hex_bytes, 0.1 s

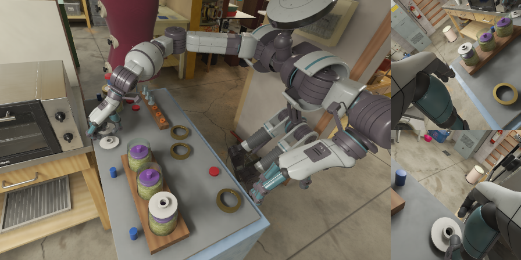R -306 617 642, -1 100 0, -74 -1 -67, 26, tips 24 26 133, 25 90 135, 9 54 93. L 264 419 296, 1 100 0, 96 -1 27, 119, tips 22 14 152, 30 -130 154, 6 -130 154. Camera 673, 7 64 76, 99 -11 0

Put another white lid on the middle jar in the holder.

7F87FB8668177F17FFC80800800800800800800800800800800801800800800800000800800800800800800800800800
